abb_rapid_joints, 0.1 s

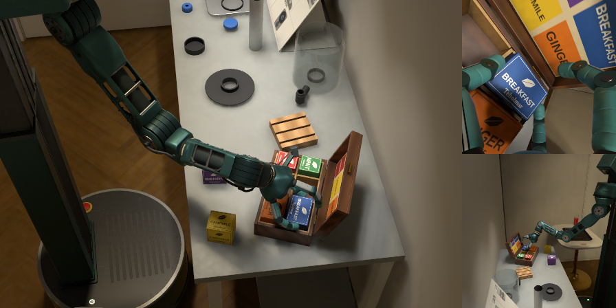R joints 46 35 71 40 -96 34, 569 -360 896, 64 -32 -70, -8 -93 36, 81, tips 0 -57 152, 31 18 151, -46 27 152. Torso joints 666. Base. Camera 234 -1182 2253, 11 60 -79, 98 -19 -1
MoveAbsJ [46.4,35.2,71.1,39.7,-95.9,34.2], vmax, fine, tool0;
g_MoveTo 81.3;
Set_thumb [0.0,-57.0,152.2];
Set_index [31.4,18.1,150.6];
Set_middle [-46.4,26.8,152.3];
Set_torso [666.1];
Set_base [0.0,0.0,0.0];

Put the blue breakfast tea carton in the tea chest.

MoveAbsJ [46.4,35.2,70.9,39.7,-95.7,34.1], vmax, fine, tool0;
g_MoveTo 66.1;
Set_thumb [0.0,-47.5,151.7];
Set_index [34.1,19.7,151.7];
Set_middle [-34.5,18.8,150.8];
Set_base [-0.2,0.0,0.0];
